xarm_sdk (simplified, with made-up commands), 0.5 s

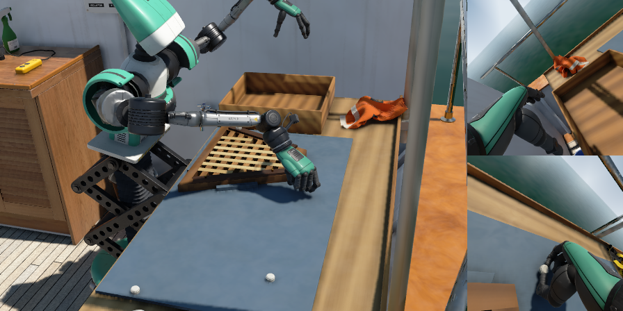R 662 -248 869, -1 0 -100, 93 -37 0, 6, tips 18 31 107, 18 61 108, 7 44 68, -10 41 60, -21 40 55. L 462 473 1101, 0 0 -100, -100 0 0, 96, tips 15 12 123, 21 -106 124, 4 -106 125, -12 -107 122, -28 -104 102. Base. Camera 923 -1483 1677, -31 82 -48, 95 32 -6
right.set_servo_cartesian([662.0, -247.9, 868.5, -179.7, 0.2, 68.4])
right.set_gripper_position(55)
right.move_thumb(17.7, 31.2, 106.6)
right.move_index(18.0, 61.2, 107.6)
right.move_middle(6.7, 43.7, 67.7)
right.move_ring(-9.9, 41.3, 60.2)
right.move_little(-21.5, 40.2, 54.7)
left.set_servo_cartesian([461.8, 473.0, 1101.2, 179.9, -0.1, -89.9])
left.set_gripper_position(850)
left.move_thumb(15.1, 12.0, 123.1)
left.move_index(21.1, -105.7, 124.2)
left.move_middle(4.0, -106.2, 125.3)
left.move_ring(-12.5, -106.9, 121.5)
left.move_little(-28.1, -104.4, 102.2)
base.move(0.0, 0.0, 0.0)

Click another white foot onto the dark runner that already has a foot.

right.set_servo_cartesian([650.3, -221.6, 907.9, -179.7, 0.1, 68.3])
right.set_gripper_position(29)
right.move_thumb(17.7, 32.4, 106.0)
right.move_index(18.9, 57.8, 106.2)
right.move_middle(6.7, 43.7, 68.1)
right.move_ring(-10.1, 41.7, 60.2)
right.move_little(-21.1, 40.1, 54.9)
left.set_servo_cartesian([461.8, 473.0, 1101.1, 179.9, -0.1, -89.9])
